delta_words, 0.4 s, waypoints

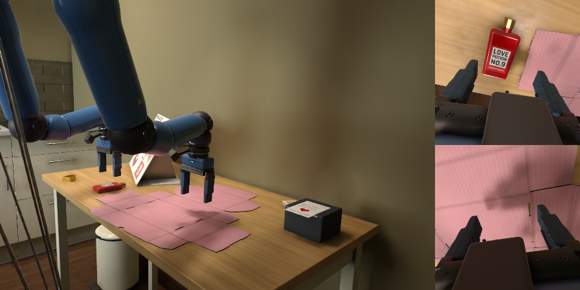R -57 319 989, -3 100 2, 76 4 -65, 90. L -400 310 1211, 1 100 -1, 75 -1 -66, 90. Base. Camera 390, 0 16 99, 100 -3 0

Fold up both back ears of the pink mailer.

R right 79 down 17 near 18 tipaway 1 L right 107 down 16 near 19 tipaway 1 tipleft 1 B499500500
